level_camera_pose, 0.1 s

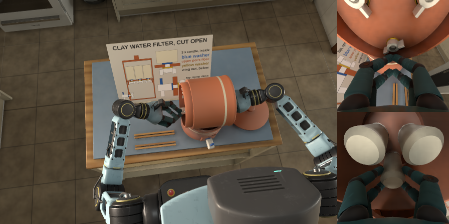R 171 911 329, -96 24 -15, -13 10 99, 35, tips 18 -26 131, 19 26 131, -19 24 130, -19 -24 130. L 29 944 307, 85 53 7, 14 -10 -99, 0, tips 19 6 130, 19 -6 130, -19 -7 130, -19 5 130. Base. Camera 1941, 0 95 32, 100 0 0
R543728332404524485487510599035t500500500i500500500m500500500r500500500 L507736327585553507514490401000t500500500i500500500m500500500r500500500 B500500500

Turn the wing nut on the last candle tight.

R543728332404524485487510599020t499524491i504464482m504466484r504534484 L507736329584553507514490401000t500483490i500524484m500523485r500477485
